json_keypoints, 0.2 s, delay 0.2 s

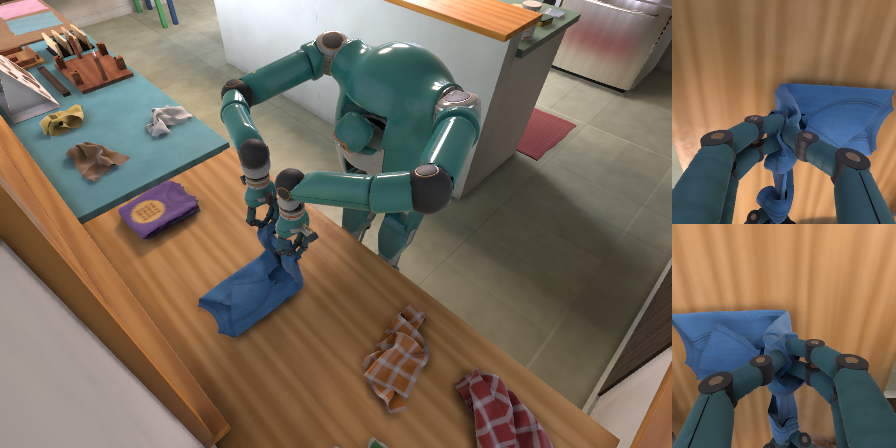R 470 -13 929, 5 4 -100, -100 -5 -5, 0, tips 0 -6 142, 12 9 145, -12 8 144. L 469 116 929, 5 -3 -100, 100 3 5, 0, tips 0 7 142, 12 -8 144, -12 -8 145. Base. Camera 814 680 1761, -44 -50 -74, -75 66 0
{"right": {"points": [463.3, -17.8, 1049.2, 479.6, -12.1, 930.0, 459.6, -13.1, 928.9], "thumb": [0.0, -6.2, 141.7], "index": [11.5, 8.8, 144.6], "middle": [-11.5, 8.5, 144.2]}, "left": {"points": [462.9, 119.8, 1049.3, 479.3, 116.6, 930.0, 459.3, 115.9, 929.0], "thumb": [0.0, 6.5, 141.6], "index": [11.5, -7.6, 144.2], "middle": [-11.5, -7.7, 144.7]}, "base": [0.0, 0.0, 0.000]}

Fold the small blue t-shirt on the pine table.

{"right": {"points": [467.2, -17.9, 1047.4, 483.0, -12.2, 928.2, 463.0, -13.2, 927.1], "thumb": [0.0, 12.9, 130.0], "index": [11.5, -8.8, 135.7], "middle": [-11.5, -8.9, 135.5]}, "left": {"points": [466.3, 119.9, 1047.4, 482.7, 116.7, 928.2, 462.8, 116.0, 927.1], "thumb": [0.0, -13.2, 129.7], "index": [11.5, 10.0, 135.3], "middle": [-11.5, 9.9, 135.5]}, "base": [66.7, 2.8, 0.003]}
